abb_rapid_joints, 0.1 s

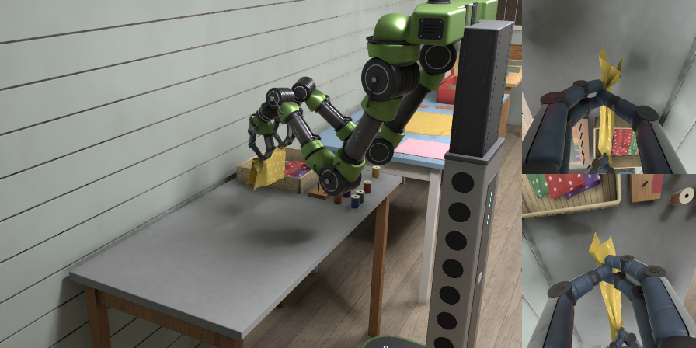R joints -18 21 112 -12 -90 -167, 591 -86 231, 6 0 -100, -100 0 -6, 0, tips 0 -4 140, 12 3 143, -12 -6 144. L joints -18 21 112 -12 -90 -167, 590 83 231, 6 0 -100, 100 0 6, 0, tips 0 -8 139, 12 -16 145, -12 -12 144. Torso joints 645. Base. Camera -458 1764 897, 49 -80 -35, -85 -52 -1
T_ROB_R: MoveAbsJ [-17.7,20.6,111.7,-12.2,-90.3,-167.1], vmax, fine, tool0;
T_ROB_R: g_MoveTo 0.0;
T_ROB_R: Set_thumb [0.0,-4.4,139.9];
T_ROB_R: Set_index [11.5,3.2,143.0];
T_ROB_R: Set_middle [-11.5,-5.6,143.7];
T_ROB_L: MoveAbsJ [-18.1,20.5,111.8,-12.4,-90.2,-166.8], vmax, fine, tool0;
T_ROB_L: g_MoveTo 0.0;
T_ROB_L: Set_thumb [0.0,-7.8,138.7];
T_ROB_L: Set_index [11.5,-15.9,145.0];
T_ROB_L: Set_middle [-11.5,-11.9,143.8];
Set_torso [644.5];
Set_base [0.0,0.0,0.0];

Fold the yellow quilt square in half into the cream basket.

T_ROB_R: MoveAbsJ [-16.2,25.4,104.8,-11.3,-86.5,-167.5], vmax, fine, tool0;
T_ROB_R: Set_thumb [0.0,14.8,128.4];
T_ROB_R: Set_index [11.5,-13.5,133.5];
T_ROB_R: Set_middle [-11.5,-24.3,131.0];
T_ROB_L: MoveAbsJ [-16.6,25.5,104.7,-11.6,-86.6,-167.4], vmax, fine, tool0;
T_ROB_L: Set_thumb [0.0,-26.6,124.4];
T_ROB_L: Set_index [11.5,5.7,135.2];
T_ROB_L: Set_middle [-11.5,6.3,135.2];
Set_base [0.0,-0.1,0.0];
